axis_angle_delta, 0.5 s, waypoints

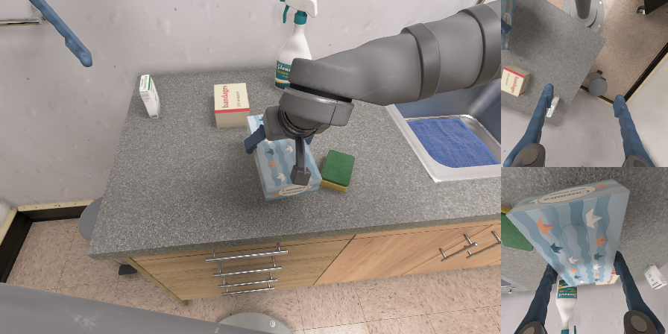R 474 10 107, 47 17 -87, -34 94 -1, 115. L 384 382 300, 0 1 -100, -56 83 0, 124. Camera 93 11 509, 60 9 -80, 16 -99 0

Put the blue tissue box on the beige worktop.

right position: -5.1 16.7 -1.0; rotation: 0.07 0.07 -0.99 4.4; gripper: 11.1
left position: 0.0 0.0 0.0; rotation: -0.84 -0.54 -0.02 0.1
